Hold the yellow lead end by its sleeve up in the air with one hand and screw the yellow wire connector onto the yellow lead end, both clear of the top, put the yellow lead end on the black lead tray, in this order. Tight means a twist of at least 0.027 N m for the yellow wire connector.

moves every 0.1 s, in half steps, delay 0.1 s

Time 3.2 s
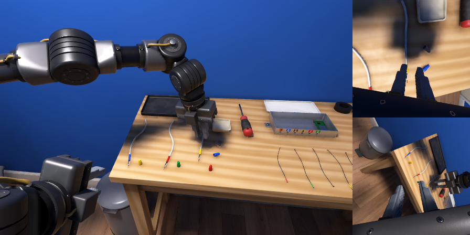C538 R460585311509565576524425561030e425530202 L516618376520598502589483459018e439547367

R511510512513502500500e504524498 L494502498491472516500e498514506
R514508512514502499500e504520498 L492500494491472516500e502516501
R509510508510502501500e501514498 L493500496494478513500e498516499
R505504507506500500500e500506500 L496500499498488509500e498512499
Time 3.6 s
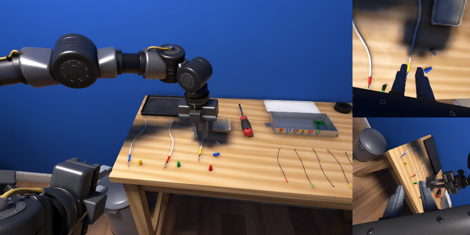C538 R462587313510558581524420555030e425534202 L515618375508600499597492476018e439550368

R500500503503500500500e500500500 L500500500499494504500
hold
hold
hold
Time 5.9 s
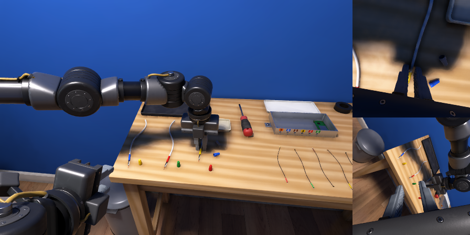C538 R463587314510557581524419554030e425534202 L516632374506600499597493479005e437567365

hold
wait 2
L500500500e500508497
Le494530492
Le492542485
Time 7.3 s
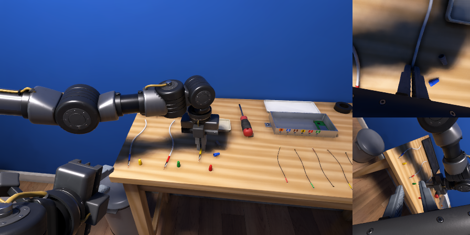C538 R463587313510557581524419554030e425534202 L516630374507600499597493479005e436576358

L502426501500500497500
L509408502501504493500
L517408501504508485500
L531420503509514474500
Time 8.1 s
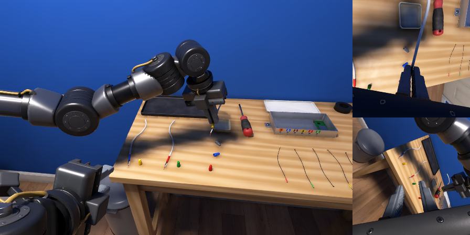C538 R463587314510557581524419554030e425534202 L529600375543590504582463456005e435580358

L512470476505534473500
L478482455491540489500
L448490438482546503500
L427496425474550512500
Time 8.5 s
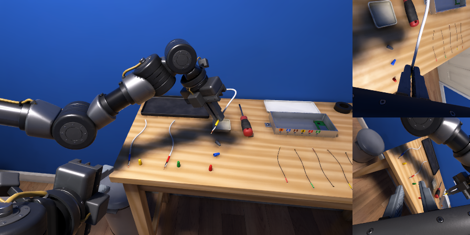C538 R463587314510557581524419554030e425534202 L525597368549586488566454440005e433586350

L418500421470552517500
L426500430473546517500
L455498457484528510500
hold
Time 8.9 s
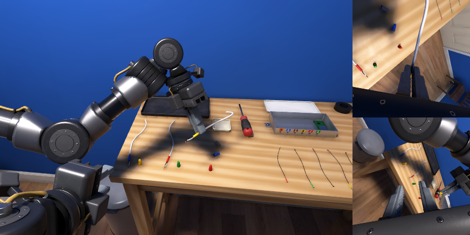C538 R463587313510557581524419554030e425534202 L511597355535585461550448431005e434585339

L497500497497502503500
hold
hold
hold
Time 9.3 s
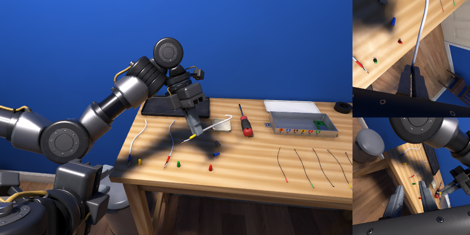C538 R463587314510557581524419554030e425534202 L511597354533585460551448431005e434585339

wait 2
L504496498
L515488497501496498500
L531476495502492494500
L547464490503486490500
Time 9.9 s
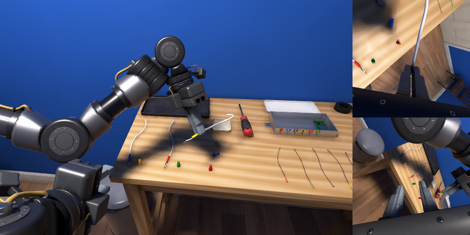C538 R463587314510557581524419554030e425534202 L514594354535585462552448432005e435583340

L564452486506482487500
L579440478507478485500
L590430468508476481500
L590430458511476478500e515448507
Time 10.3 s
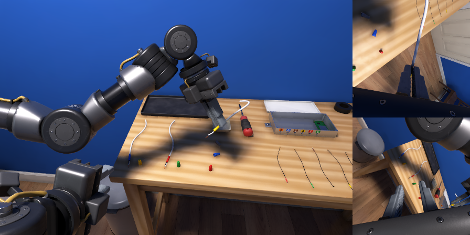C538 R463587314510557581524419554030e425534202 L529583350548583471556446437005e438574342

L587436453512478476500e514448512
L577450449512482476500e512452513
L568462447511488478500e509452511
L559476448511492478500e507456514
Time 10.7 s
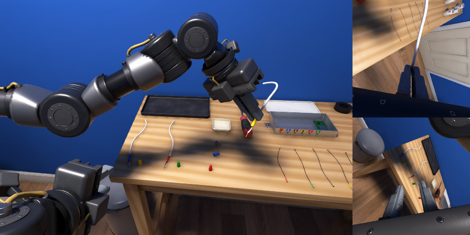C538 R463587314510557581524419554030e425534202 L545573340563576486556443439005e441563344

L550490453511498481500e507456511
L543504461511500481500e505464509
L535512467510504482500e505468507
L529524475511504483500e502474510
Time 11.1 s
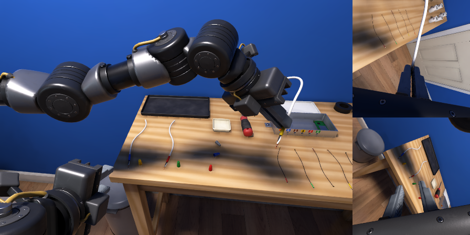C538 R463587314510557581524419554030e425534202 L555573331573568493549441435005e442555346

L524530484510506485500e501482511
L519534490509506486500e501492511
L514536499507506488500e500500513
L510538506507506488500e497512519
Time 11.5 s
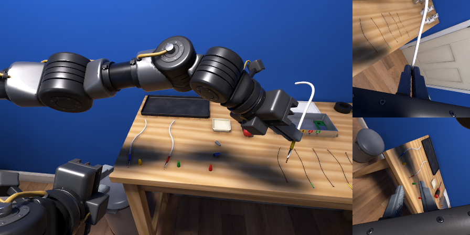C538 R463587313510557581524419554030e425534202 L559579329579561495541442430005e442553348

L509536511506506490500e498514521
L506538515506506490500e495520527
L503536518505504491500e495520527
L502532520505502491500e495520527
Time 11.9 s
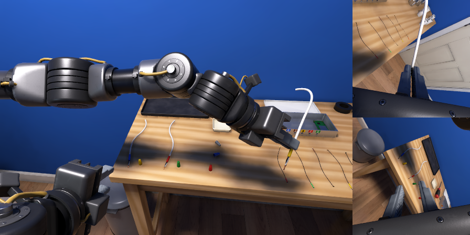C538 R463587314510557581524419554030e425534202 L560587332583556494534442426005e441556353

L500528518504502493500e494514529
L499524517504502493500e495512527
L499520517504502495500
L500514513
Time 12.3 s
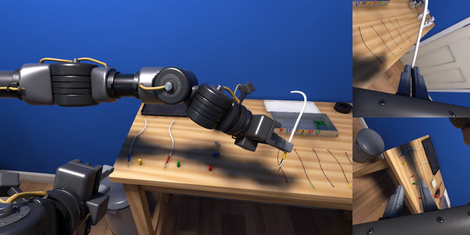C538 R463587314510557581524419554030e425534202 L560592336585552495530443424005e440559358

L499508510501500498500
L499502504
hold
hold
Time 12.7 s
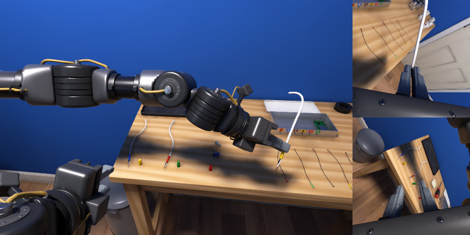C538 R463587314510557581524419554030e425534202 L560593337586551495530443424005e440560359

L488500495500504503500
L472500492496510507500
L448502487494518516500e486500554
L425504484492526522500e486490564
L399504478490538531500e480490567
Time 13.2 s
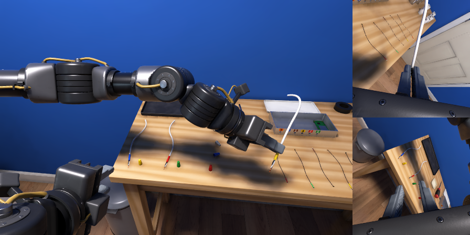C538 R463587314510557581524419554030e425534202 L553594335581557487527443423005e437560368

L378504474488544537500e480488561
L370502471486548538500e482488550
L365502470486548538500e484488541
L365502470483550538500e486480535
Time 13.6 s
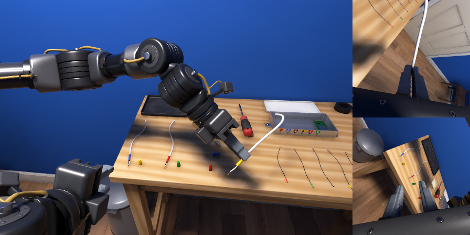C538 R463587314510557581524419554030e425534202 L526594329555572457516441421005e433559380

L367500472482550537500e486470535
L366498473482550537500e486466532
L363496474480550536500e484468531
L362496475480550536500e488468527
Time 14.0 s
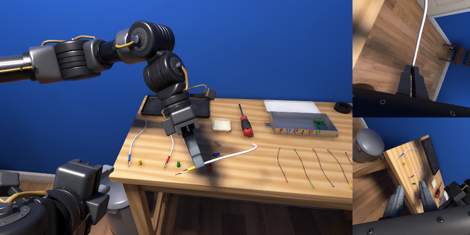C538 R463587314510557581524419554030e425534202 L502594324523575438506435424005e430554388

L366492476479548534500e489470522
L380490475480542530500e490476518
L398486472482536524500e491480511
L424482470487526518500e497484503
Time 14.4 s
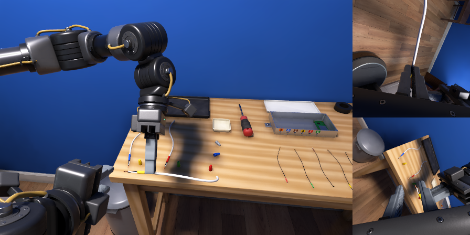C538 R463587314510557581524419554030e425534202 L477593319487567427498426433005e428549392

L452476467493518512500e504480495
L474476465495510506500e505478494
L489480470e504482495
L495482478e500482500
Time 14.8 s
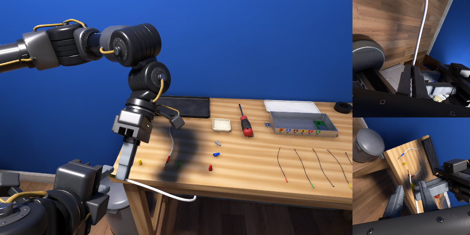C538 R463586313510557581524419554030e425533202 L468588312474562426497423437005e428545391

L496492486e502492501
Le499494502
hold
hold
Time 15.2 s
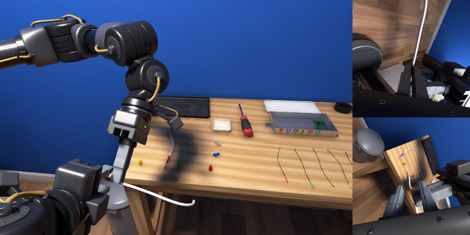C538 R463587314510557581524419554030e425534202 L468587311474562426497423437005e428543391

hold
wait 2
R500500500500500500470
hold
hold
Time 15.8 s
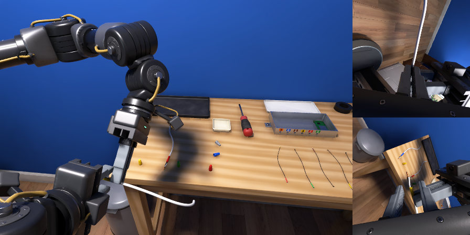C538 R463587314510557581524419554018e425534202 L468587311474562426497422437005e428543391

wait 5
L500498500500500500517
hold
hold
hold
hold
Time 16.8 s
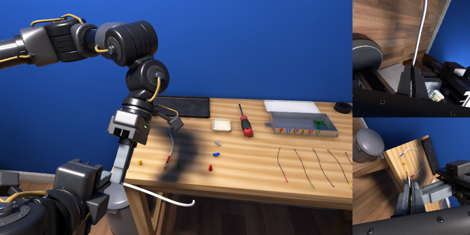C538 R463587314510557581524419554005e425534202 L468587311474562426497423437005e428543391

hold
hold
hold
L500498503
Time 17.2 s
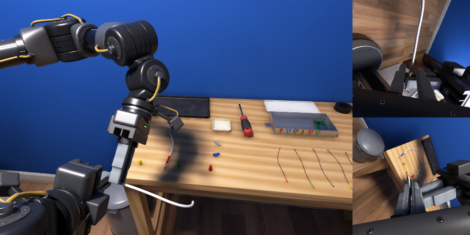C538 R463587314510557581524419554005e425534202 L468587311474562426497422437022e428543391

L502494510
L505490522
L509486536503500500500e495470506
L510492553508502494500e488452511
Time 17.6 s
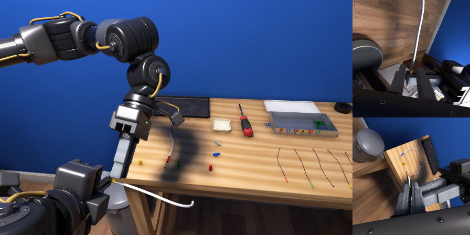C538 R463587314510557581524419554005e425534202 L469585315474562426497423436022e428540392

L507506566517508486500e486440514
R498500499500502503500 L501530577526512478500e484450513
R500498500502506510500 L497554578536518470500
R500498500503514521500 L491572582544522466500
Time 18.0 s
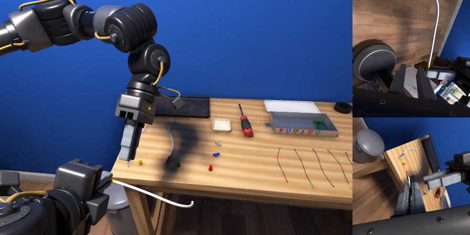C538 R462587314510557581527420553005e426534202 L470590329479577439481436426022e425531395

R500500500504524535500 L490578583548526467500e487470510
R501502498504534548500 L489578585550528469500e489468504
R500500500506540558500 L490576583551528470500
R498498499508544562500 L490570578550528474500
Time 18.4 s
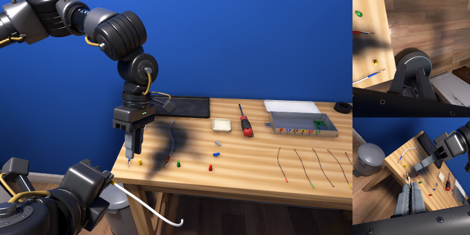C538 R463587314510557581561432541005e426538202 L468607346490595472455470416022e422526397

R500500500508546565500 L492562572544526479500
R500500500507546563500 L493548555534520484500
R500500500507546563500 L495532537523512491500
R499498502507542560500 L496516520515506494500
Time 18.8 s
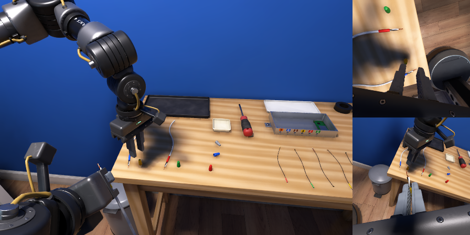C538 R463587314510557581593466512005e426543201 L466617358499600497441497419022e422527397

R498500499506538555500
R500500500505530544500
R500500500504522529500
R500500500503512515500
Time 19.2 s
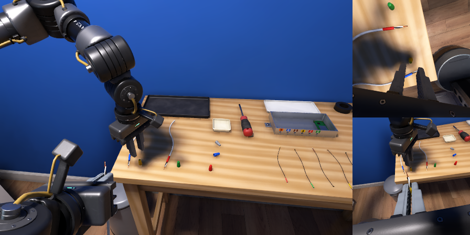C538 R463587314510557581599498490005e426547202 L466618359500600500440500420022e423527396

hold
hold
hold
L500500500
L502504501
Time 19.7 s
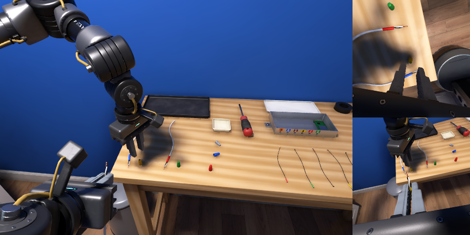C538 R463587314510557581599500488005e426548202 L466618359500600500440500420022e423527396

L502512501
L502526501
L500542503
L500548503
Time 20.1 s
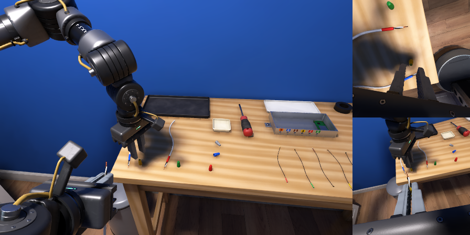C538 R463587314510557581599500488005e426548202 L466623360500600500440500420022e424530396

L500544500
L500532500
L500520500
L500510500e501498498
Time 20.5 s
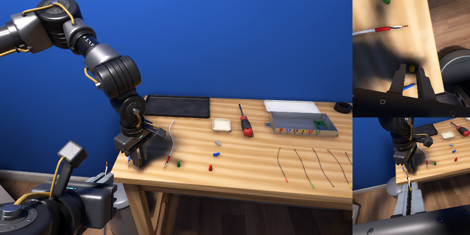C538 R463587314510557581599500488005e426548202 L467630360500600500440500420022e425534396

hold
hold
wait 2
L500498500500500500485
hold
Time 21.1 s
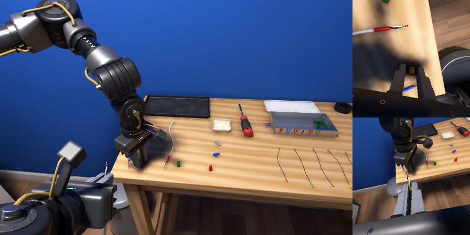C538 R463587314510557581599500488005e426548202 L467630360500600500440500420022e425534395

hold
hold
hold
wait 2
L498500499
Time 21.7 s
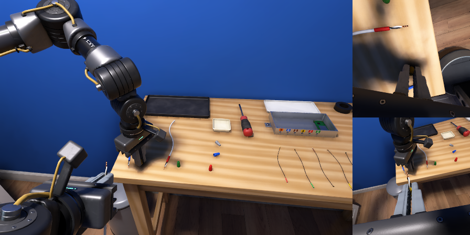C538 R463587314510557581599500488005e426548202 L466630360500600500440500420010e425534395

hold
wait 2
L500488500
L500472500
L500448494497498500500
